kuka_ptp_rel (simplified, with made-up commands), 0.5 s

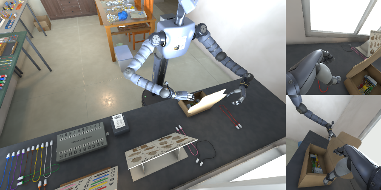R joints 42 56 -58 101 124 -34 -63, 507 -120 163, 13 53 -84, 35 77 54, 95, tips 15 -9 124, 21 100 126, 4 102 125, -13 103 122, -28 98 105. L joints 43 36 -28 63 96 -61 0, 651 227 159, -14 -76 -64, -98 18 0, 59, tips 15 -10 124, 21 -84 126, 4 -84 125, -12 -85 122, -27 -86 109. Torso joints 729. Base. Camera 929 -693 1012, -55 25 -80, 39 92 2

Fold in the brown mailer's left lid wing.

R: PTP_REL {A1 -3.76, A2 -12.22, A3 6.28, A4 -24.67, A5 9.79, A6 -28.04, A7 -29.76}
R: GRIP(61.2)
R: SET_thumb({thumb_x 0.8, thumb_y 6.5, thumb_z 0.3})
R: SET_index({index_x -0.2, index_y -16.2, index_z 0.2})
R: SET_middle({middle_x 0.0, middle_y -18.5, middle_z 0.0})
R: SET_ring({ring_x 0.1, ring_y -17.0, ring_z 0.1})
R: SET_little({little_x 0.2, little_y -16.4, little_z 2.0})
